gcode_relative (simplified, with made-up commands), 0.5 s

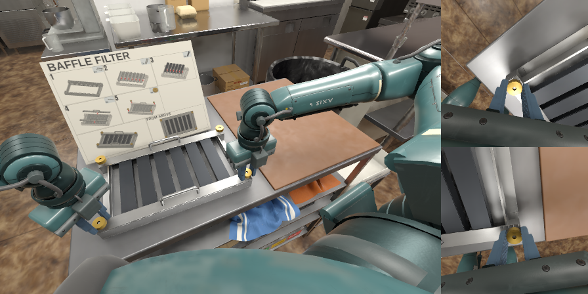R 337 -261 54, 0 0 -100, -6 -100 0, 24. L 390 101 61, 0 0 -100, 58 -82 0, 25. Base. Head -30 46. Camera 98 -40 485, 60 -35 -72, -50 -87 0

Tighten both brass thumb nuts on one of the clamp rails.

T1 G91 G1 X0.6 Y-0.3 Z-0.1 A0.1 B0.3 C-63.3 S0.0
T2 G91 G1 X0.3 Y0.0 Z-0.3 A0.1 B-0.5 C-63.2 S0.2
